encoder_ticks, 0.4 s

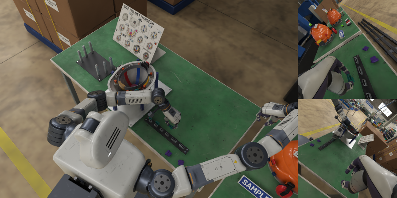R joints 94 48 -80 25 117 -104 -96, 600 -500 1093, 0 0 -100, 17 99 0, 11, tips 15 28 125, 16 65 125, 6 44 74, -10 41 66, -22 39 59. L joints 55 13 -69 84 75 -65 -35, 486 -92 870, 0 0 -100, 8 100 0, 10, tips 15 -29 124, 15 -63 125, 7 -44 63, -10 -41 57, -21 -41 52. Torso joints 728. Base. Camera -155 -296 2113, 49 27 -83, 48 -88 0
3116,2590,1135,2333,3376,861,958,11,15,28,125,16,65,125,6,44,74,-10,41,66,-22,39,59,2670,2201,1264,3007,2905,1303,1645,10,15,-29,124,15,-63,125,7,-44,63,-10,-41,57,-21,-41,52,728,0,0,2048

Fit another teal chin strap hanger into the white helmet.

3117,2591,1135,2336,3376,861,959,12,15,28,125,15,66,125,6,44,74,-10,41,66,-22,39,59,2738,2276,1330,3108,2912,1239,1798,0,16,-43,120,17,-50,121,7,-45,62,-10,-42,57,-21,-41,51,728,0,0,2048
